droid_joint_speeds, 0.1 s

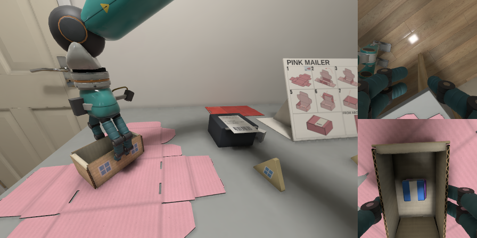R joints 110 48 -110 100 -80 57 55, 464 -117 859, 1 1 -100, -97 -24 -1, 69, tips 0 -47 146, 12 39 147, -12 39 146. L joints 85 90 -67 128 -81 84 71, 364 288 973, 0 0 -100, 97 23 0, 25, tips 0 22 145, 12 -20 146, -12 -21 147. Torso joints 467. Base. Head -45 25. Camera 173 -65 1049, 64 -64 -42, -71 -71 0

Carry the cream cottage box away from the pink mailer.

[0.14, 0.11, 0.08, 0.08, 0.13, 0.15, -0.05, 0.57, 0.000, -0.018, -0.001, 0.000, 0.011, 0.000, 0.000, 0.000, 0.000, 0.00, 0.00, 0.00, 0.00, 0.00, 0.00, 0.00, 0.80, 0.000, 0.000, 0.000, 0.000, 0.000, 0.000, 0.000, 0.000, 0.000, 0.000, 0.000, 0.000, 0.00, 0.00, 0.00]
